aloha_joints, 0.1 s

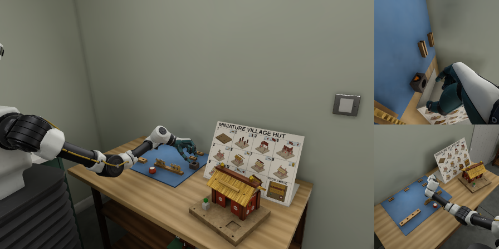R joints 43 15 54 -35 -60 1, 617 -514 75, -18 -69 -70, 97 -25 0, 33, tips 14 13 124, 15 80 126, 7 43 74, -10 40 66, -22 39 60. Torso joints 322. Base. Camera -438 -919 665, 87 35 -33, 36 -93 -5
[0.753, 0.261, 0.942, -0.605, -1.052, 0.015, 0.35, 0.014, 0.013, 0.124, 0.015, 0.080, 0.126, 0.007, 0.043, 0.074, -0.010, 0.040, 0.066, -0.022, 0.039, 0.060, 0.322, 0.000, 0.000, 0.000]

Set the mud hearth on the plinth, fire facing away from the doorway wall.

[0.735, 0.262, 0.983, -0.598, -1.070, 0.007, 0.35, 0.015, 0.013, 0.124, 0.015, 0.080, 0.125, 0.007, 0.043, 0.074, -0.010, 0.040, 0.066, -0.021, 0.039, 0.060, 0.322, 0.015, -0.003, 0.002]
